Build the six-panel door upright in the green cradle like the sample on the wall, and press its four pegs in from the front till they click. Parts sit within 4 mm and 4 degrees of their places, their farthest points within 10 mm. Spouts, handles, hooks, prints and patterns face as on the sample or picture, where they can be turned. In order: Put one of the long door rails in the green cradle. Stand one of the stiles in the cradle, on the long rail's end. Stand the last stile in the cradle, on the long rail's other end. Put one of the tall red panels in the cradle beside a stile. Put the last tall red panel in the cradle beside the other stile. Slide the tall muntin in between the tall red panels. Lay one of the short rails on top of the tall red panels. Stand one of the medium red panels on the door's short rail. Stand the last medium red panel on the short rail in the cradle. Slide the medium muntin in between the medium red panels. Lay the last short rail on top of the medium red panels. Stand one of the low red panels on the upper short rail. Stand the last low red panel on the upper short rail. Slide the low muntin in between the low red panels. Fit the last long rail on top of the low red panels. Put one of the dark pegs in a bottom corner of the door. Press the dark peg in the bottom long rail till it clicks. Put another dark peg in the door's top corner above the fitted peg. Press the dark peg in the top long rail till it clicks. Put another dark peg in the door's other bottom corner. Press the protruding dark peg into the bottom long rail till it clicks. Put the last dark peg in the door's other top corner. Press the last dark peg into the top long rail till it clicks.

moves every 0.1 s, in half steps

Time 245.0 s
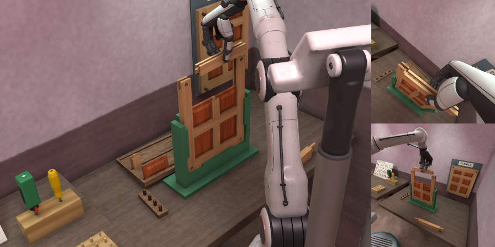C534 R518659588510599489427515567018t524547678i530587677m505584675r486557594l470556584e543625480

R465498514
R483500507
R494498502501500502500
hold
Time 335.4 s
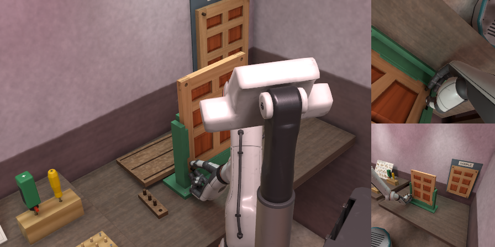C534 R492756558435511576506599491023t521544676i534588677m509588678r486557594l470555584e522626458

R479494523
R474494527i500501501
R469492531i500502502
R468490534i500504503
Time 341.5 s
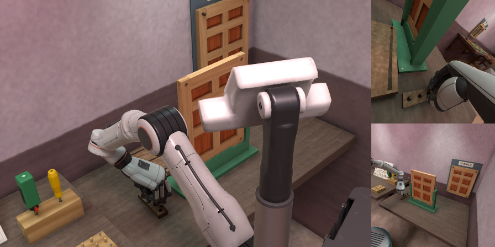C534 R454770539500600500600500492012t521550676i534583678m509584678r486557594l470556585e474650468

Ri500496500m500495500
Rt500504500i500496500m500495500
Ri500496500m500495500
Rt500499500i500496500m500495500
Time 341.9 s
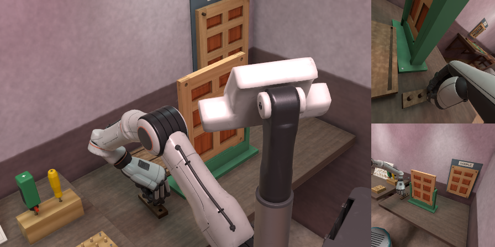C534 R454770539500600500600500492004t521553677i534579678m509578678r486557594l470556585e474650468

Rt500502499i500500499m500499499
Rt501506498i499499499m499499499r500500497l501500498
Rt501510497r500500496l501501496
Rt501507498i499498500m499498499r500500496
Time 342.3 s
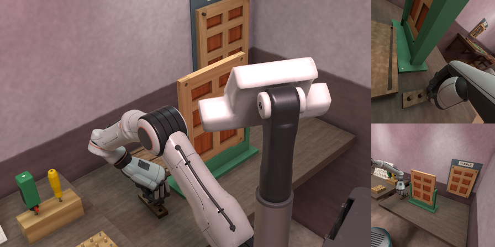C534 R454770539500600500600500492002t521554676i534578678m509577678r486557592l470556583e474650468

Rt500504499i499497499m500498499r500500496l501501496
Rt500502500r500500496l501501497
Rr500501496l500501497
Ri500497499r500501496l500500497
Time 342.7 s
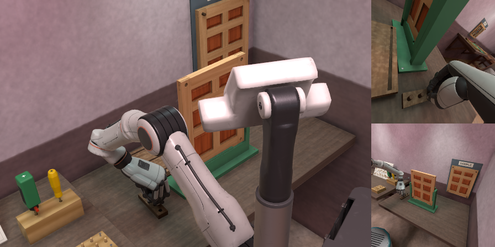C534 R454770539500600500600500492001t521555676i533578678m509577677r486557587l470557578e474650468

Rt500504499l500501497
R502492499r499502498
R502478499
R504460499502500506500
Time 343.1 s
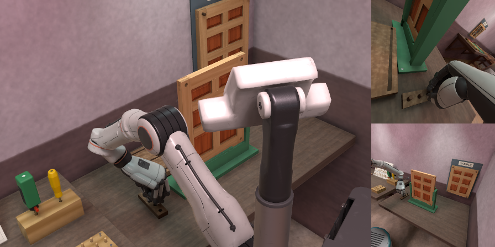C534 R454769539500600500600500492001t521555676i534578678m509577677r486559584l469558575e475649467

R510446498505502513500
R519434499508506520500
R527426498511508528500t501505498i499496499m500498499r500501499
R533420498512508532500t501506498r500501498l500500499
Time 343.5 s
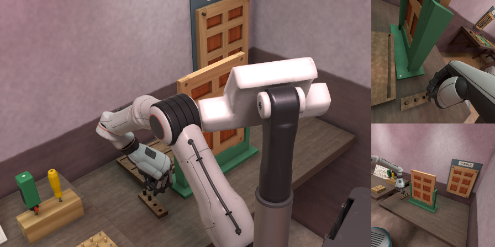C534 R457755539485599507598516489001t521555676i534578678m509577677r486559583l469558575e485635460

R540420497514508531500m500497499r500501497l500500498
R542422498514508531500r500501497l500501498
R542424498514508531500
R544424498516510530500
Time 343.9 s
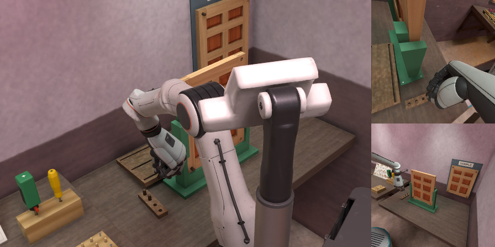C534 R464737540462590520590541486000t521555676i534578678m509576678r486560580l469559573e502622444

R545426500515510528500t500503499i499497499m500499499
R548426501515510528500r500500501l501499501
R546432501514510529500r500500502l501499502
R546432501516512530500m500499500
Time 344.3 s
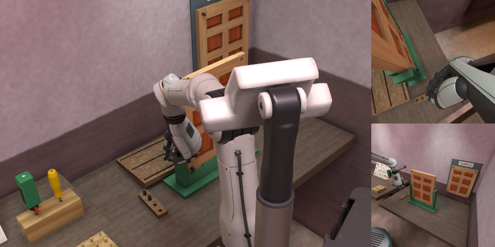C534 R473721541445576534577562486001t521555676i534578678m509576677r486560581l469559574e513615428

R546436503515512528500
R547434505515512528500
R543438507517512528500
R542438507517514528500
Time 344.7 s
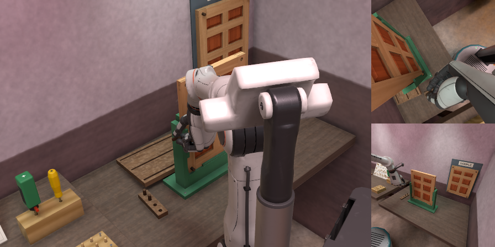C534 R483706544434558548560579488001t521555676i534578678m509577678r486560582l469558575e519614414

R542438507517514528500t500505499m500498499
R540438508519514527500t500504499
R539440511519514527500t501505499i499496499
R536442514517514526500r500500499l500500499
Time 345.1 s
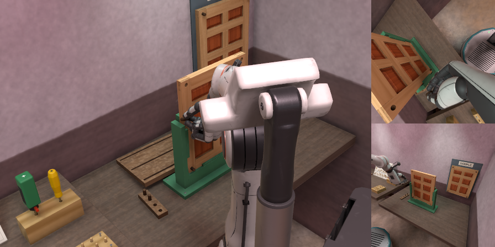C534 R491691547430535562541591495001t521555676i534578678m509576678r486560582l469558575e519614404

R531442518518516525500t501506498r499500498
R525446520518516525500i499496498r499501498l500501498
R523448521518514525500i499495498m500497499r500501498
R518458519514510520500
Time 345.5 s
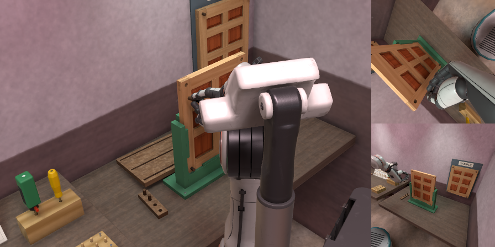C534 R497678552433513573523597503000t521555676i534577678m509576678r485561580l469559573e518614400

R510472513510506513500
R503484507507504508500
R501492504t500505499i499496499m500498499
Rt500504499i499497499m500499499r499500501l501499501
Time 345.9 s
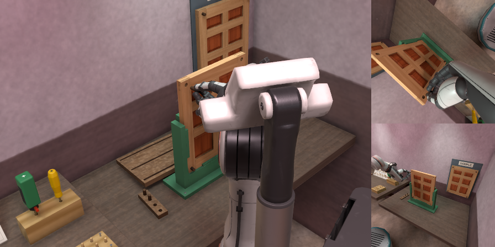C534 R499673554435504576516598508000t521555676i534577678m509576678r486561580l469559573e517614400

Rr500499502l501499502
hold
hold
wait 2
R498500501501500502500
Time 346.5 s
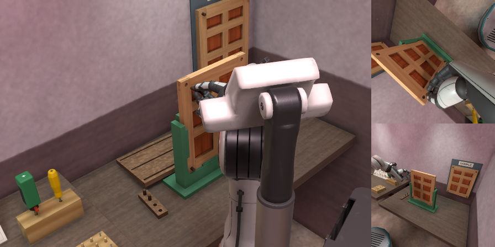C534 R499673554435504576516598508001t521555676i534577678m509576678r486560582l469558574e517614400

hold
hold
hold
R490500508497502499500
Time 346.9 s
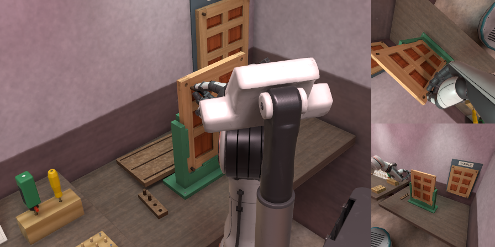C534 R499673554435504576515598508001t521555676i534577678m509576678r486560582l469558574e517614400

R482498515497504499500
R479498519497504499500
R481498518
R484498515499502498500
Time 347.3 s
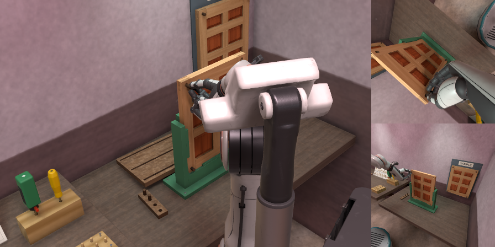C534 R496673558437506577516598506001t521555676i534577678m509576678r486560582l469558574e518614403

R489498511
hold
hold
hold
